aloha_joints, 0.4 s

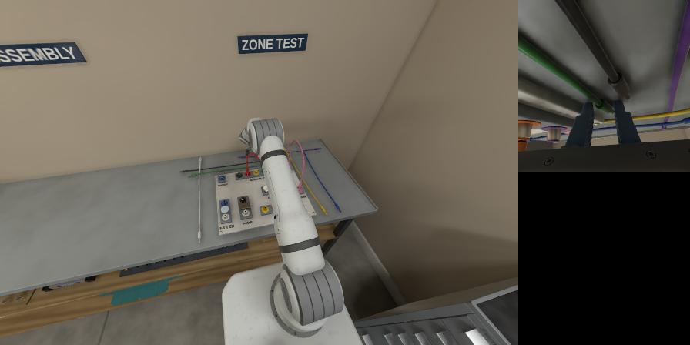R joints -2 61 68 -43 76 -48, 685 -127 16, -24 -67 -70, 94 -34 0, 24. Torso joints 462. Base. Head -13 46. Camera 2 132 675, 68 -16 -72, -22 -97 0
[-0.033, 1.058, 1.191, -0.748, 1.328, -0.840, 0.22, 0.462, 0.000, 0.000, 0.000, -0.225, 0.802]

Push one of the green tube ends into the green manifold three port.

[-0.033, 1.062, 1.189, -0.748, 1.326, -0.838, 0.00, 0.462, 0.000, 0.000, 0.000, -0.225, 0.802]
